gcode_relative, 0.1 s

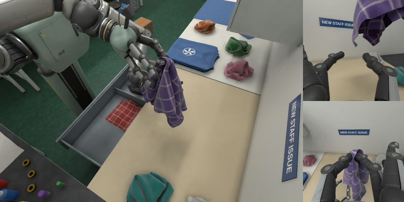R 668 -59 1296, 92 15 -36, 17 -99 0, 0, tips 0 -10 146, 23 84 143, 0 6 148, -23 77 145. L 660 22 1001, 94 -30 17, -30 -95 -1, 42, tips 0 31 145, 23 -103 129, 0 -29 147, -23 -101 131. Base. Camera 835 -377 1592, -32 49 -81, 86 50 -4

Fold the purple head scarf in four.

T2 G91 G1 X4.9 Y-1.0 Z0.9 A0.0 B0.0 C0.0 S33.2
T2 M100 (index) 0.0 0.1 1.0
